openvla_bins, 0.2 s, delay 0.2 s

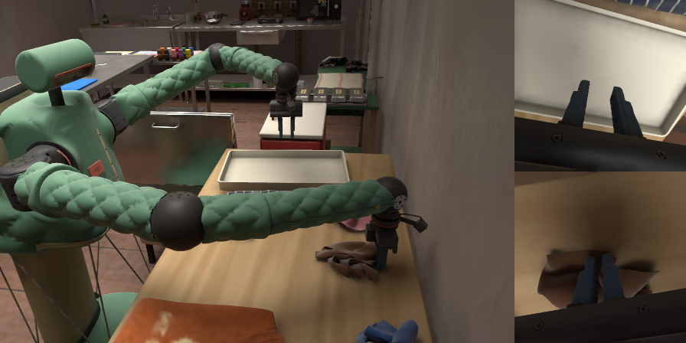R 326 240 1101, 5 89 46, -9 46 -88, 8. L 104 -131 1479, 5 89 45, -99 0 11, 28. Base. Camera 746, -4 -89 -46

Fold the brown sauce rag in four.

127 122 125 127 129 130 13 128 128 128 128 128 128 65 128 128 128
